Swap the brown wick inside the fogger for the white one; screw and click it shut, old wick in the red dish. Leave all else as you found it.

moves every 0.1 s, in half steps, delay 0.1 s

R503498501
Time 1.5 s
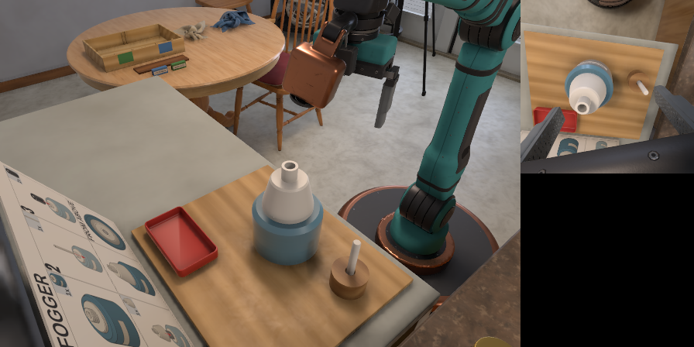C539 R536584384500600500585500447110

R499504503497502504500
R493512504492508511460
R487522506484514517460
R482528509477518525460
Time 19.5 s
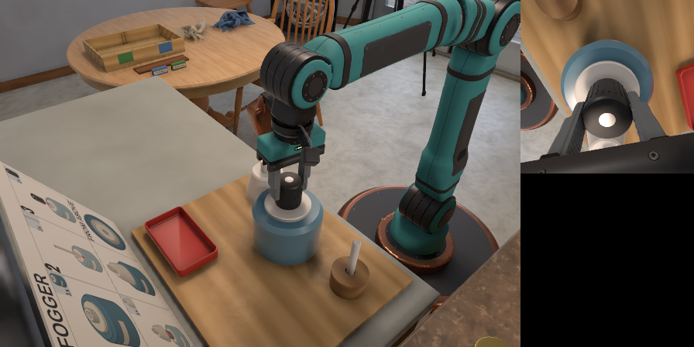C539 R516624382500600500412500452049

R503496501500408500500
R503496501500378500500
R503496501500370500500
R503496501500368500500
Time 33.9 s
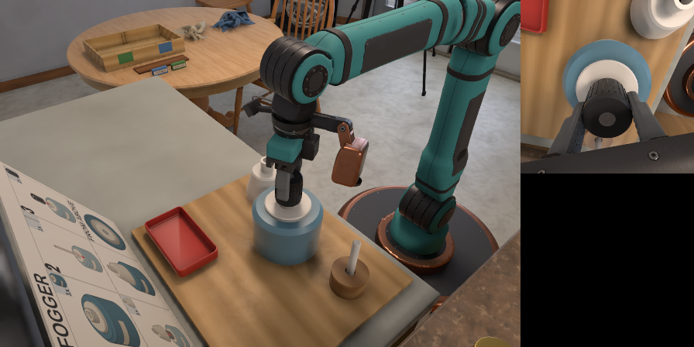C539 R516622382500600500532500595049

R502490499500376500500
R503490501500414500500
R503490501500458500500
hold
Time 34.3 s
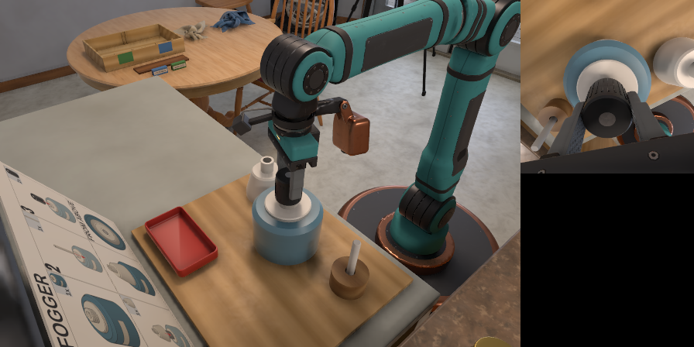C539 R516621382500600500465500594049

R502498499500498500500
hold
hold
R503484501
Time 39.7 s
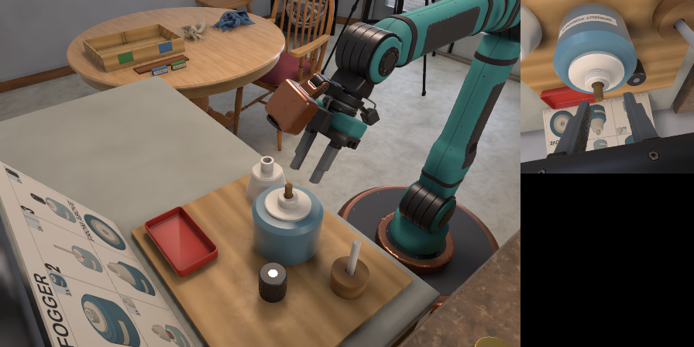C539 R523615385456583466562501422040

R509502518496504504500
R504498507
hold
hold
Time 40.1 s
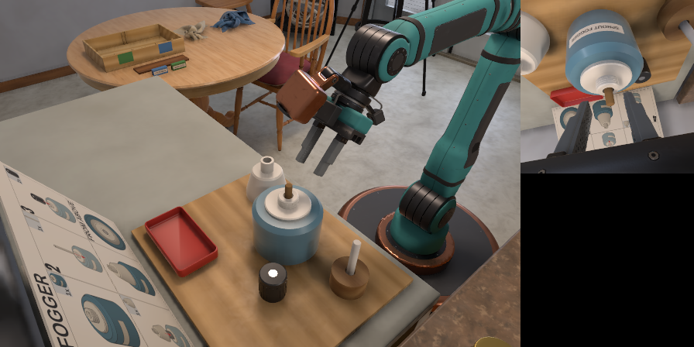C539 R525615389451580464560500420040

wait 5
R495502498
R487510491
R473522482
R465530475
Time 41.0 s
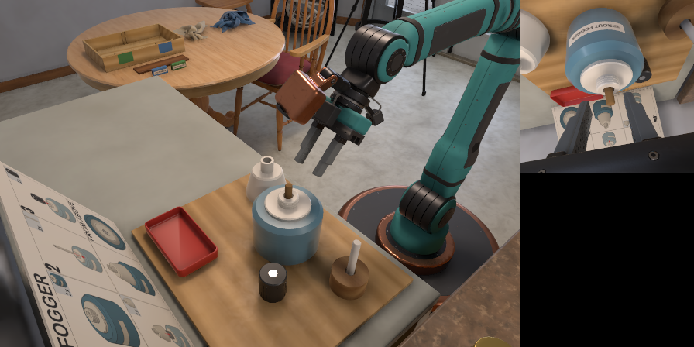C539 R523616388451580464560500420040

R462532474
R468528476
R475520481
R482514487
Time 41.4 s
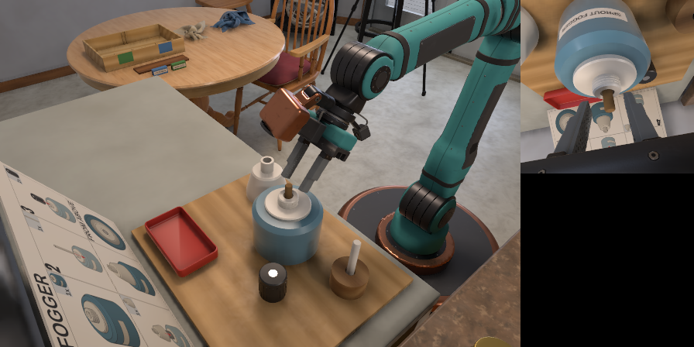C539 R517622384452580464560500420040

R489508492
hold
hold
R503498501500500500460
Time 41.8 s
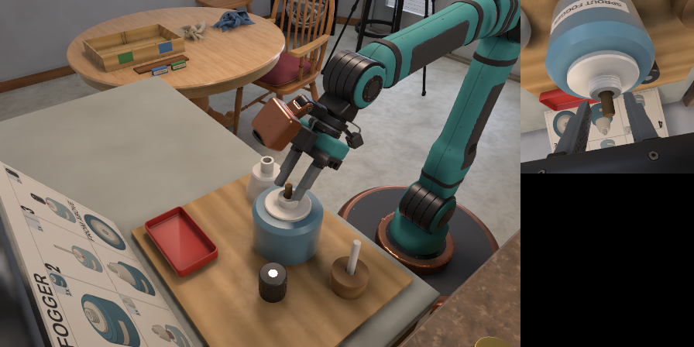C539 R514624382451580464560500420040

hold
hold
hold
hold
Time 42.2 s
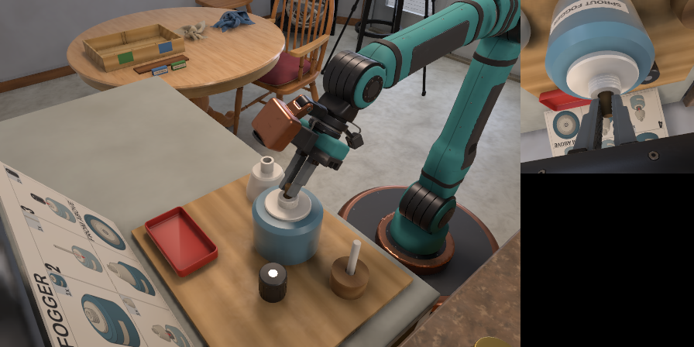C539 R515624382452580464560500420012

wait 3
R501484502
R501466502
R502438504
R503416501
R503400501
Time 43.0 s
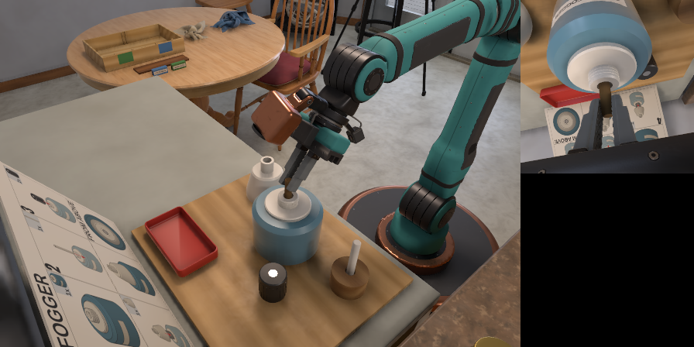C539 R514619382452580464560500420012

R500398500
R496412500500502500500
R487434500499504498500
R461462497503514496500
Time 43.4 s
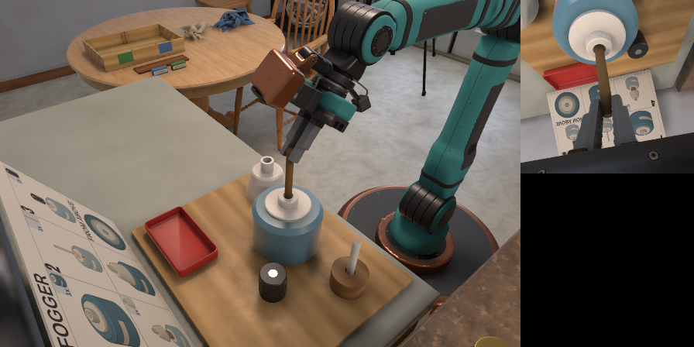C539 R514602382452580464559500420012

R436482497504526494500
R417498495506544490500
R411508496508556485500
R413518497507564483500
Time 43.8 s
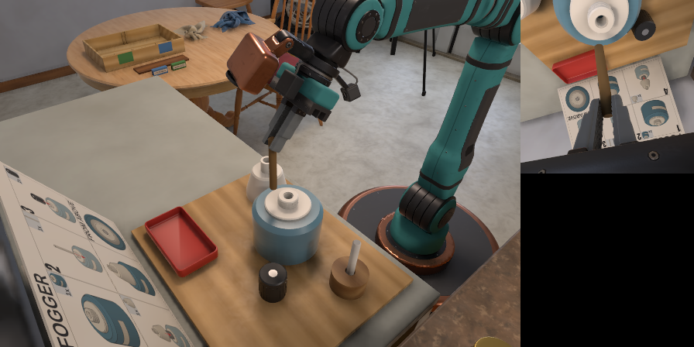C539 R505598381451582473547499412012

R415528496506568481500
R420538498504568480500
R425546498503568479500
R428552496501568479500
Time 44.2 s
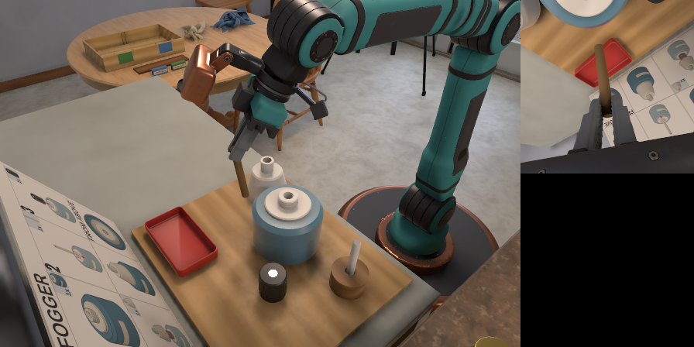C539 R487603380456590497503499400012

R432556494499568480500
R436558494497568481500
R439560495495566480500
R443558493491564482500
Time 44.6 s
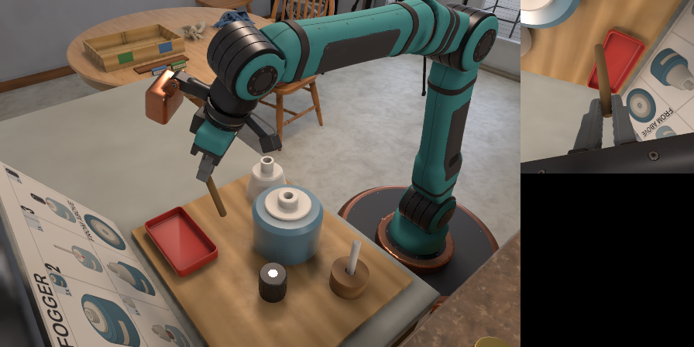C539 R476613379468594511466499406012

R447554493490560485500
R461542493492548488500
R473528496494532492500
R489512496
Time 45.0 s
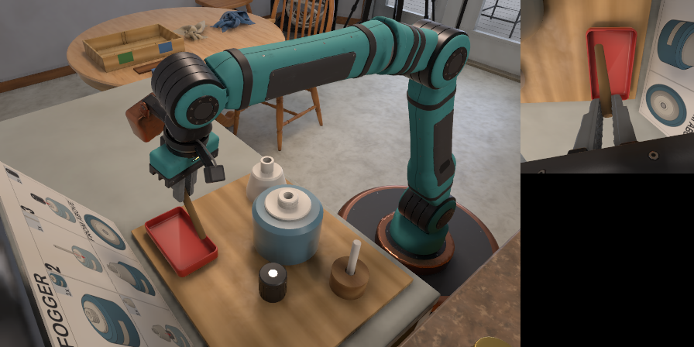C539 R466623378483597515434500425012

R497502499499506498500
hold
hold
R503498501
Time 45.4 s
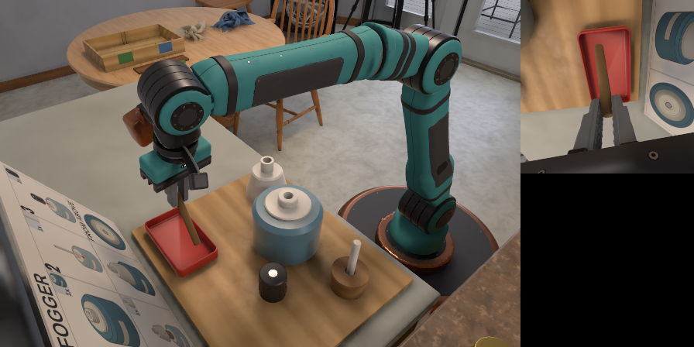C539 R464625377486598515429500430012

hold
hold
R504496500
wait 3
R504508500499500503506
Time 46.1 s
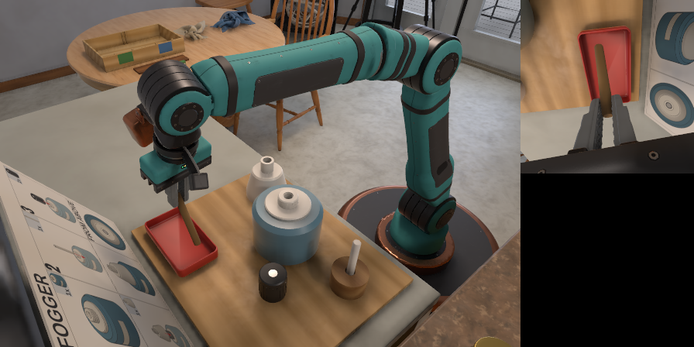C539 R464625377486598515429500430012

R506522499
R506540499
R504548500
R496544506
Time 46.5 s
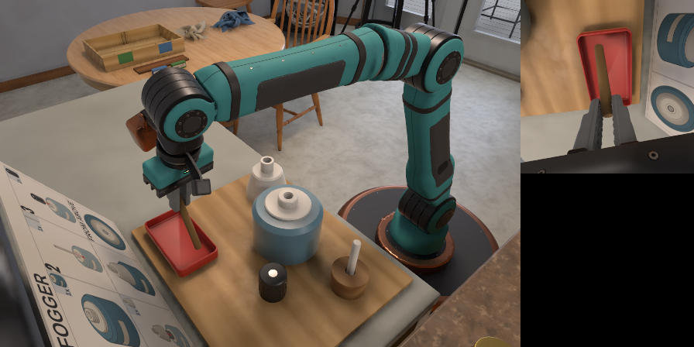C539 R465629377485598515429500430013

R489534514
R480528526
R471530532
R467538537500500500506
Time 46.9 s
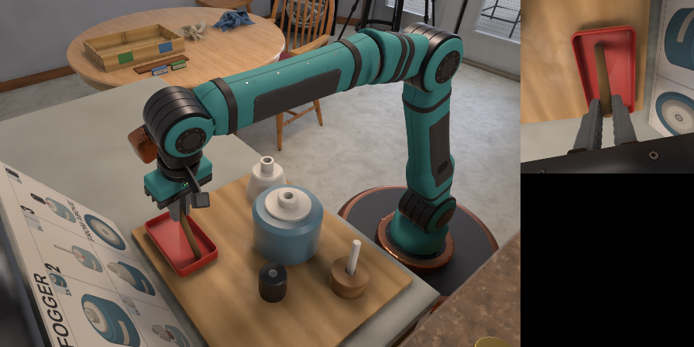C539 R463636379485598514429499430013

R466544535
R471546532
R475550530
R480552523
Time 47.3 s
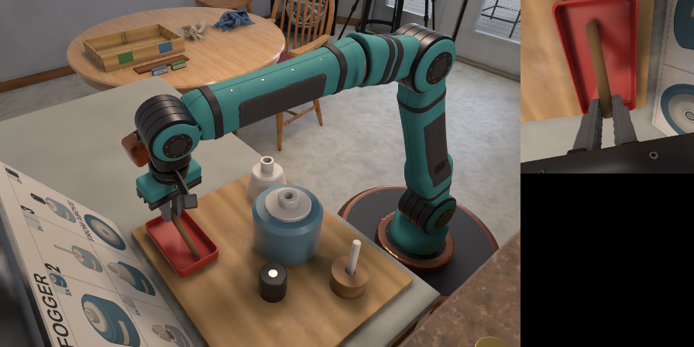C539 R456644385485598514429499430013

R483554520
R489548514
R494536510
R498518505
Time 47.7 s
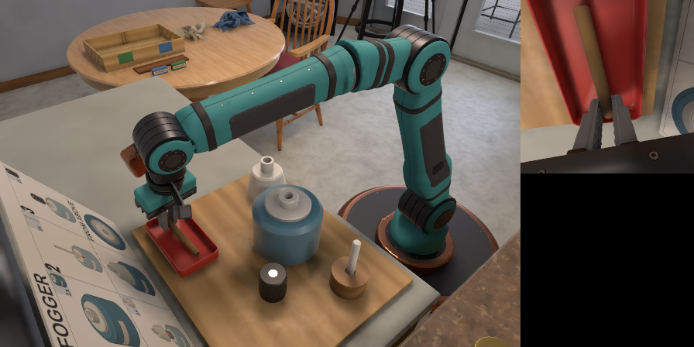C539 R453653389486598514429500430013

hold
hold
hold
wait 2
R502496499
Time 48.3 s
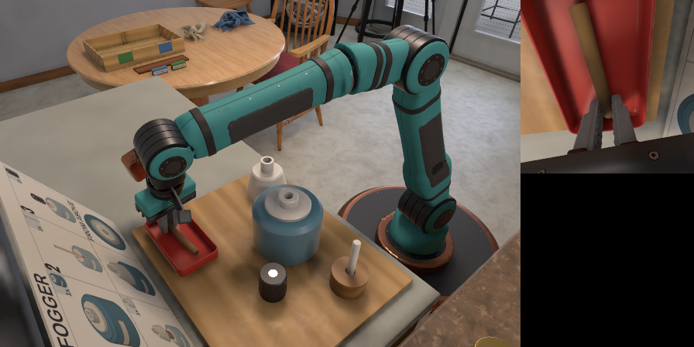C539 R452656389485598514429499430013

hold
hold
hold
R503496501500500500517
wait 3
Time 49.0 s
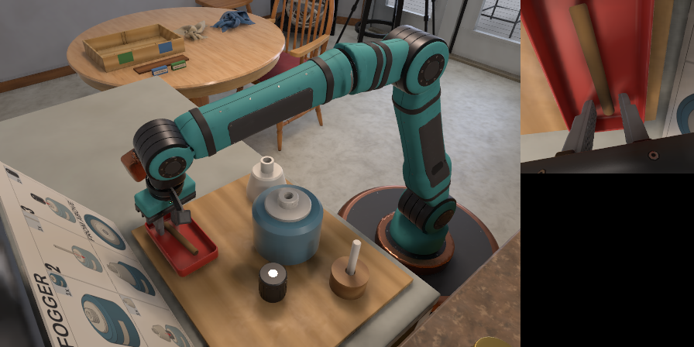C539 R452656389485598514429500430030

R503494501
R503484501
R503466501
R506438499501498502500
R515414499503496501500
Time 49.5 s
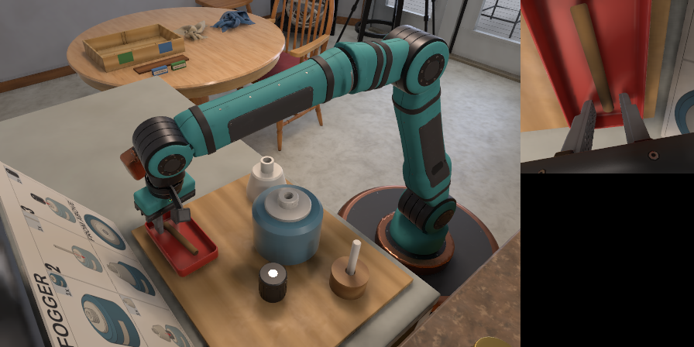C539 R452654389485598514429500430030

R535400494504486503500
R557402489504476504510
R583412483506462508500
R601422478507450510500
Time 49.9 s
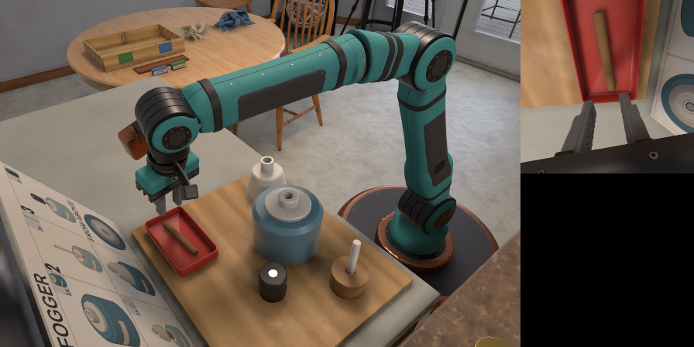C539 R457638388483597515434500425038

R613434475507442514500
R617446475505438515500
R621456473504438516500
R623466469504436516500
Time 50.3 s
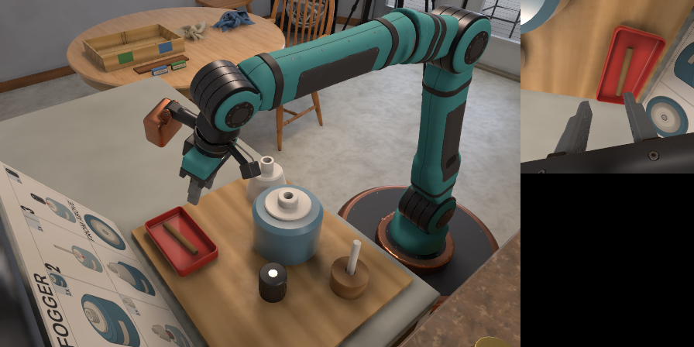C539 R478625383469594510468500405040

R627474467503436514500
R629480466501438515500
R629486466498438514500
R630492466496438515500
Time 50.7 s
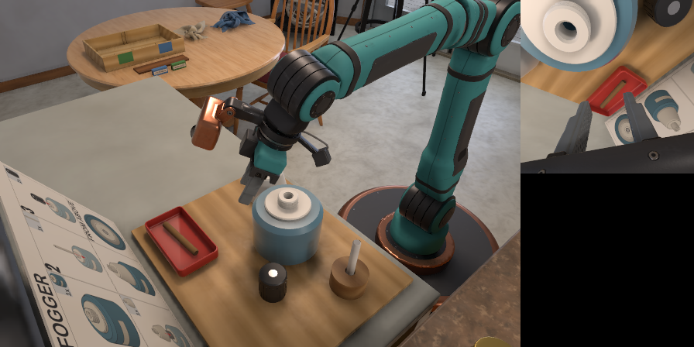C539 R498621378459591500502501400040

R630498466494436514500
R632502465492436515500
R632504465491438513500
R632506465490438512500
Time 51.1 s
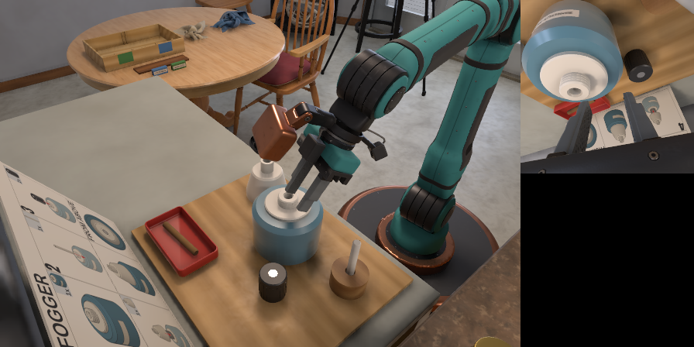C539 R521621372454587481540501408040

R624508466489442510500
R611510471488448508500
R583508478491460505500
R555504486493474504500
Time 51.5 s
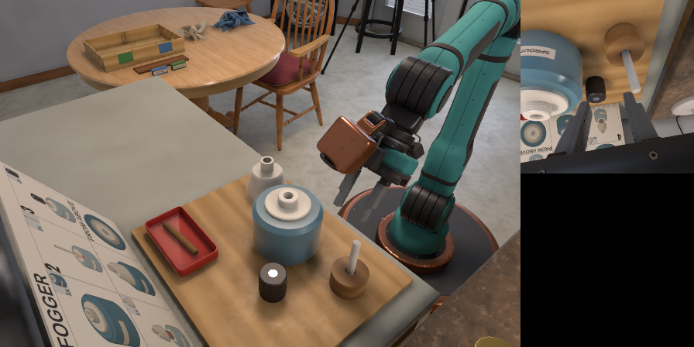C539 R543622366458582460570501429040

R529500492496486500500
hold
hold
hold
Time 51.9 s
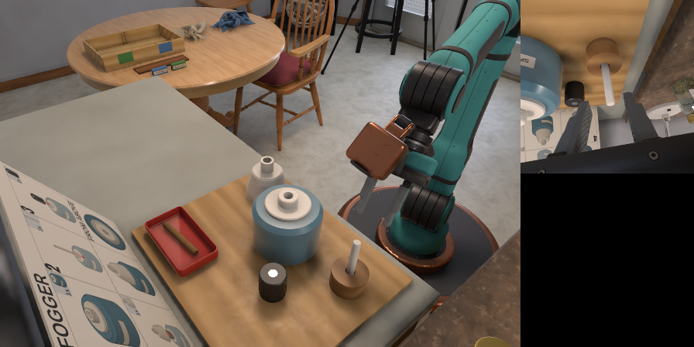C539 R550623364462580453578500438040

R501498502
hold
R499500503
hold
hold
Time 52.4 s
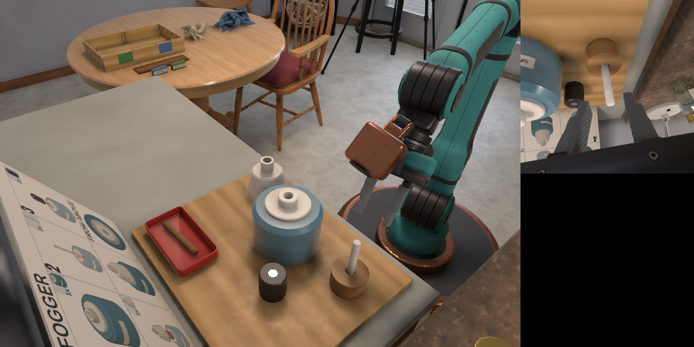C539 R550624364463580453578500438040

hold
R498502496
R492508488
R480520474
R473530464
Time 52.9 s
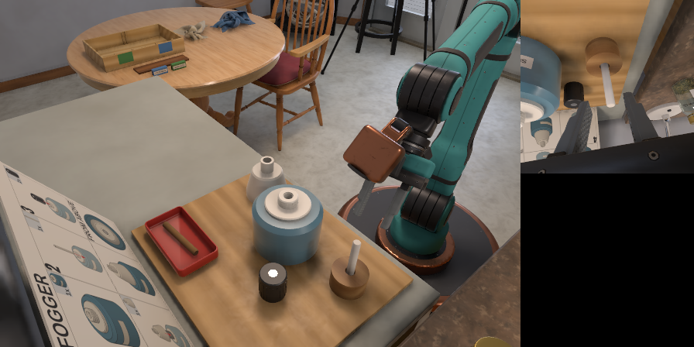C539 R549625362463580453578500438040

R470532463
R475528468
R479520477
R487516482
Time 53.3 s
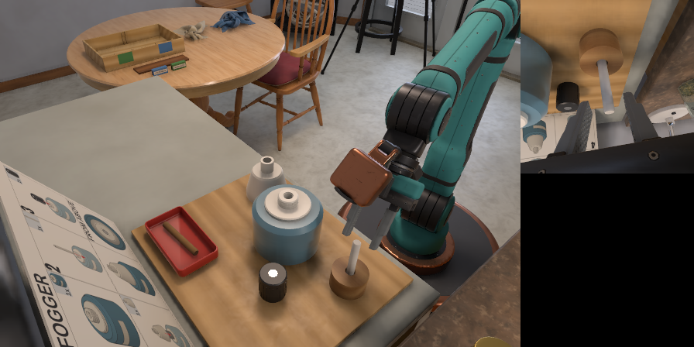C539 R544630356463580453578500438040

R493508490
R498502496
hold
R501498502501500502460
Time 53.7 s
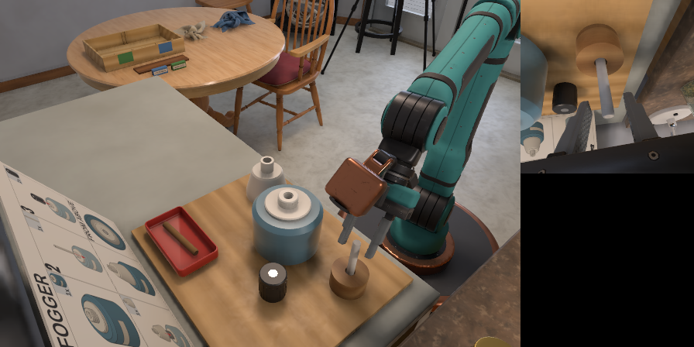C539 R543632354463580453578500438040

hold
hold
hold
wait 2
R501486502
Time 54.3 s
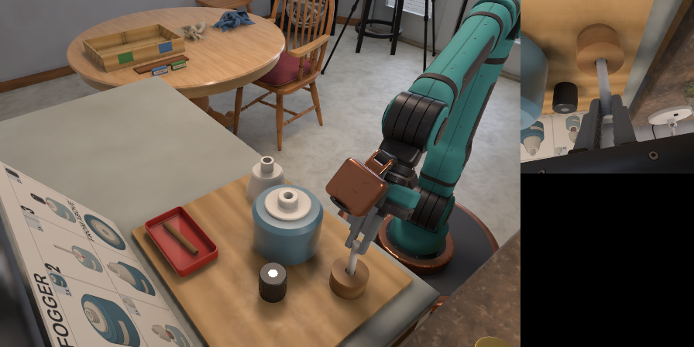C539 R542632354462580453578501438012

R501470502
R501444502
R500424504
R491412513498504501500
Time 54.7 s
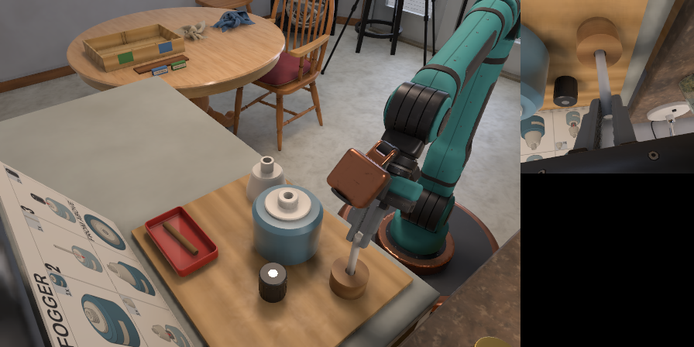C539 R542626354462580453578501438012

R479412524498506501500
R461414542500514500500
R446416557500518500500
R432420570500522500500
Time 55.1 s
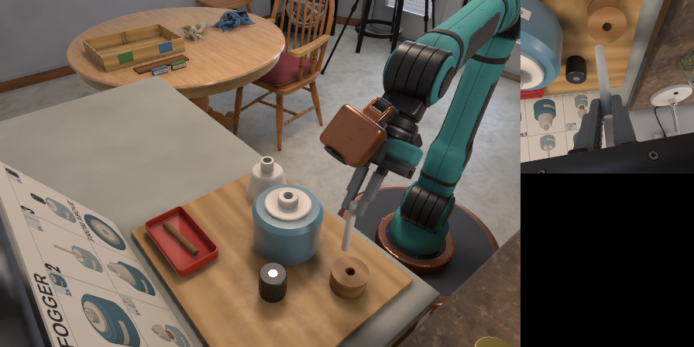C539 R538611359460580455575500434012

R425428578500524500500
R421442583500524500500
R421458583501522502500
R430476571501518502500
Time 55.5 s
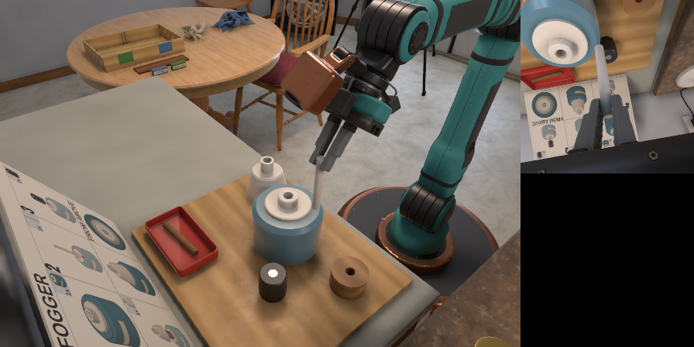C539 R522598374454580461564499423012

R447492556
R468508534
R485516519501502502500
R496514506
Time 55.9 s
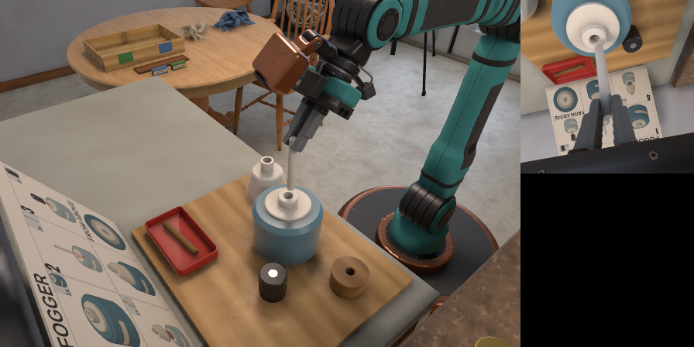C539 R515598381452580464560500420012

hold
hold
hold
R501504502
R501512502499500498500
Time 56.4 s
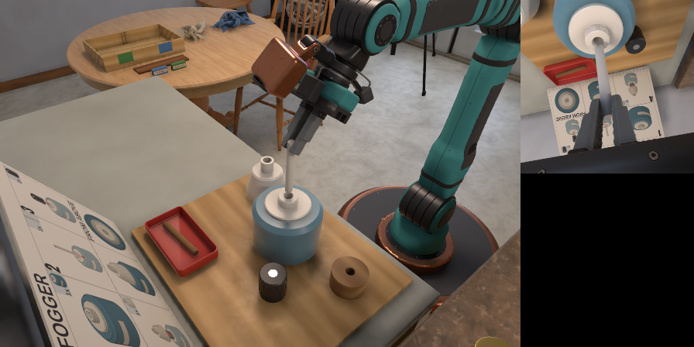C539 R515600382451580464560500420012

R501520502
R503522501
R503532501
R504542503
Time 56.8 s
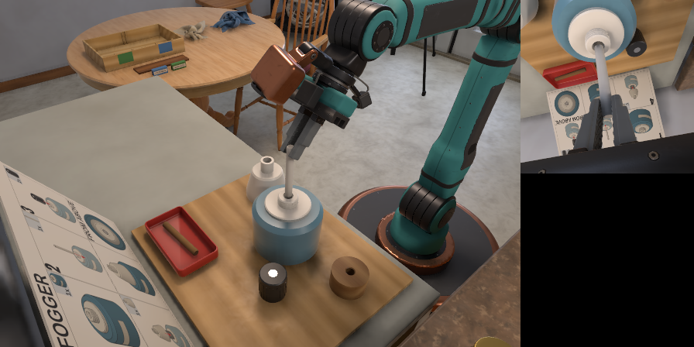C539 R515603382452580464560500420012

R501556502
R503566501
R503572501
R504570503
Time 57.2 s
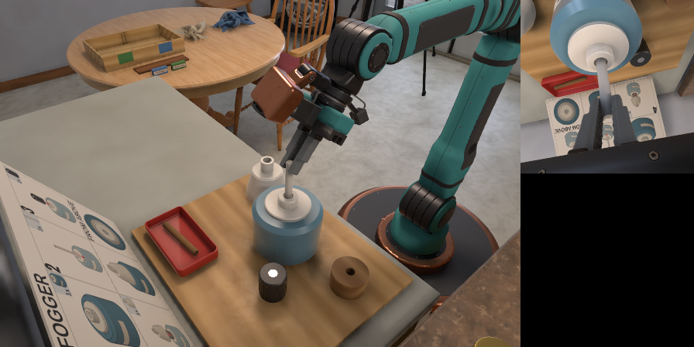C539 R515612382452580464560500420012

R504556503
R501540502
R503520501
hold
